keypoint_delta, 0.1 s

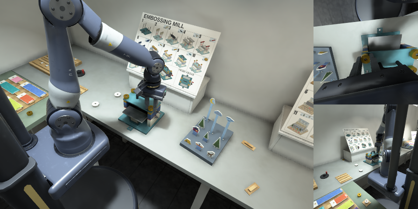R 6 588 641, 0 100 0, -93 0 36, 25. Base. Camera 702, 3 66 75, 100 -5 0

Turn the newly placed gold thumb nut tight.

R500500501483500489517501505 B500500500
